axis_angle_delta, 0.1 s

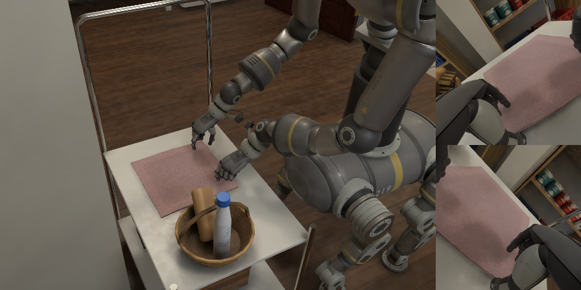R 442 -303 468, 5 -5 -100, 100 2 5, 30, tips 13 11 105, 12 70 105, 5 37 62, -8 34 55, -18 33 50. L 439 -135 468, 5 -16 -98, -100 -1 -5, 29, tips 13 -11 105, 13 -68 105, 5 -37 62, -8 -34 55, -17 -33 50. Camera 902 669 1366, -36 -68 -64, -89 46 2

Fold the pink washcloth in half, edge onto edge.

right position: 0.0 0.0 -1.2; rotation: -0.57 -0.82 -0.11 0.5; gripper: 2.7; thumb: 0.0 0.2 0.0; index: 0.0 -0.4 0.0; middle: 0.1 0.0 0.0; ring: 0.0 0.0 0.0; little: 0.0 0.0 0.0
left position: 0.0 0.0 -1.2; rotation: -0.07 -0.93 0.36 0.1; gripper: 2.8; thumb: 0.0 0.0 0.0; index: 0.0 0.2 0.0; middle: 0.0 0.0 0.0; ring: 0.0 0.0 0.1; little: 0.0 0.0 0.0
